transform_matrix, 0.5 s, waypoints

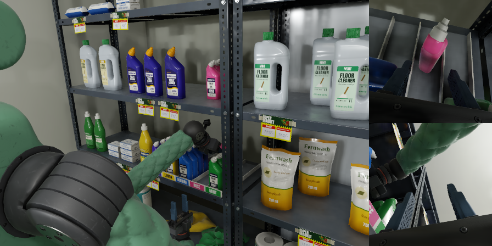R 703 -93 -1, 0 0 100, -97 26 0, 55. L 969 -162 107, 68 -22 -70, -31 -95 0, 62. Base. Camera -236 -583 642, 86 41 -29, 41 -91 -6
right matrix: 0.257 -0.966 -0.001 0.703 0.966 0.257 -0.002 -0.093 0.002 -0.001 1.000 -0.001; gripper: 0.055
left matrix: 0.664 -0.309 0.680 0.969 -0.218 -0.951 -0.219 -0.162 0.715 -0.003 -0.699 0.107; gripper: 0.062
base: 0.000 0.000 0.000

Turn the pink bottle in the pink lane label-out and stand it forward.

right matrix: 0.258 -0.966 -0.001 0.704 0.966 0.258 -0.003 -0.093 0.003 0.000 1.000 -0.001
left matrix: 0.599 -0.310 0.739 1.035 -0.195 -0.951 -0.241 -0.184 0.777 0.000 -0.630 0.095
